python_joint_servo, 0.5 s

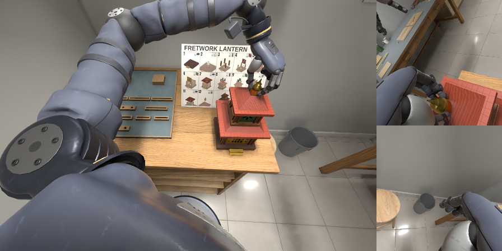R joints -20 132 28 111 101 -50 46, 529 -289 356, 0 0 -100, 100 0 0, 96, tips 15 -12 123, 21 106 124, 4 106 125, -13 107 122, -28 104 102. L joints 97 36 -83 90 119 -72 -42, 515 64 287, 0 0 -100, 8 100 0, 20, tips 15 -30 124, 23 -65 125, 6 -64 125, -10 -42 56, -22 -42 51. Torso joints 719. Base. Head 35 56. Camera 108 42 589, 46 32 -83, 58 -82 0
right.servo_j([-0.341, 2.303, 0.485, 1.931, 1.771, -0.873, 0.806])
right.gripper.move(0.096)
right.move_thumb(0.015, -0.012, 0.123)
right.move_index(0.021, 0.106, 0.124)
right.move_middle(0.004, 0.106, 0.125)
right.move_ring(-0.013, 0.107, 0.122)
right.move_little(-0.028, 0.104, 0.102)
left.servo_j([1.685, 0.632, -1.455, 1.573, 2.081, -1.255, -0.729])
left.gripper.move(0.020)
left.move_thumb(0.015, -0.030, 0.124)
left.move_index(0.023, -0.065, 0.125)
left.move_middle(0.006, -0.064, 0.125)
left.move_ring(-0.010, -0.042, 0.056)
left.move_little(-0.022, -0.042, 0.051)
torso.move(0.719)
base.move(0.000, 0.000, 0.000)
head.move(0.613, 0.978)

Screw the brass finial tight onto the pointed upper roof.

right.servo_j([-0.343, 2.303, 0.485, 1.929, 1.771, -0.873, 0.805])
left.servo_j([1.686, 0.629, -1.457, 1.572, 2.080, -1.257, -0.726])
left.gripper.move(0.024)
left.move_thumb(0.015, -0.027, 0.124)
left.move_index(0.023, -0.067, 0.125)
left.move_middle(0.006, -0.066, 0.125)
left.move_ring(-0.010, -0.041, 0.056)
left.move_little(-0.021, -0.041, 0.051)
head.move(0.610, 0.977)
